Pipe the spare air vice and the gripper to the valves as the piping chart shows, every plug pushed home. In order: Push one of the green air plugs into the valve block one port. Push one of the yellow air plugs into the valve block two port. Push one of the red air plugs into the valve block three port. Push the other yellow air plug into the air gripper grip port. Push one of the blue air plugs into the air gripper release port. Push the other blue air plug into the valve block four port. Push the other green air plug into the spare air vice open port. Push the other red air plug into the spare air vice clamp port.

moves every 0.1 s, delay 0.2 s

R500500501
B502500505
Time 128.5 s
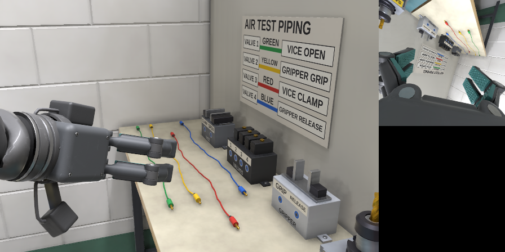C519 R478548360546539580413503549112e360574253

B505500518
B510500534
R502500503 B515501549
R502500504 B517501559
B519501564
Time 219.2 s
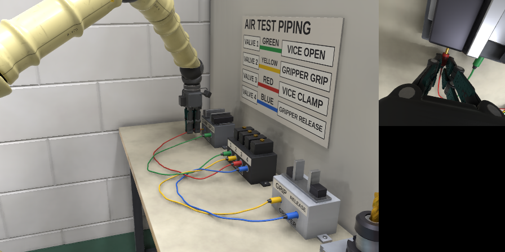C519 R499610569500600500529500404012e460483479

R511500503
R510500503
R510500503
Re504504499
hold
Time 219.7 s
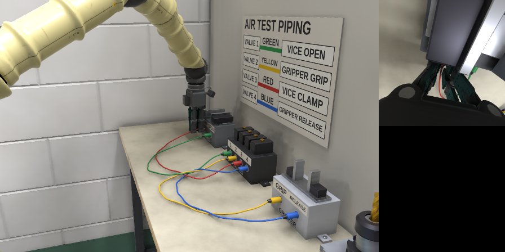C519 R503610570500600500529500404012e461486480

R503500501
R501500500
R500500500
R499500499
hold
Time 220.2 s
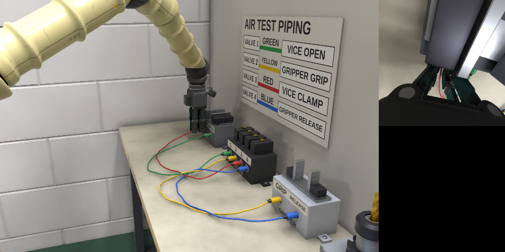C519 R503610571500600500529500404012e462486479

hold
R499500499499501500515
hold
R499500500500500500500
hold
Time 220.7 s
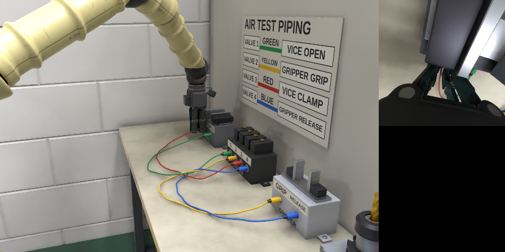C519 R503610571500600500529500404014e462486479

R499497500
R498491500
R494482498
R488473496
R484470496504500497523
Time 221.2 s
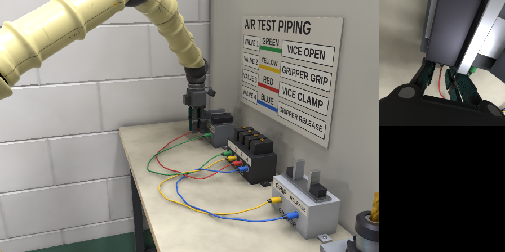C519 R503609570500600500529500404027e461485479

R481470496512500492500
R480472495519500488500e475449473
R480472495523500485500e468449475
R481474496524500485500
R481476496523500485500
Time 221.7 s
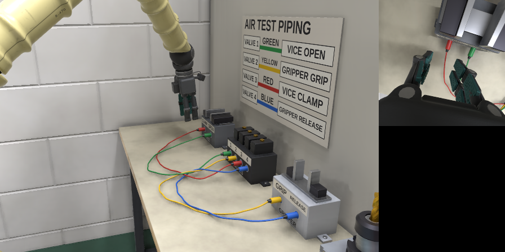C519 R494594568512598517530513405050e451465470

R482478496520500487500
R485479497515499490500
R490484497510500493500
R494490497505500497500
R495494499502500499500
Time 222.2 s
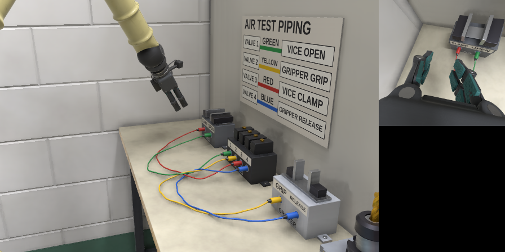C519 R484580566534578552537540416050e419445471

hold
hold
hold
hold
hold
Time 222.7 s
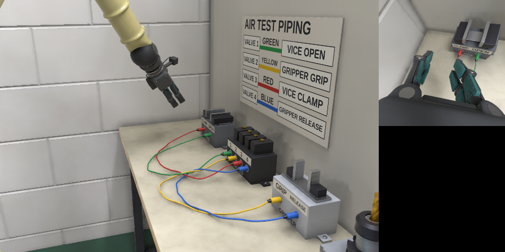C519 R482577565537574556538543418050e412443473

hold
hold
hold
hold
hold
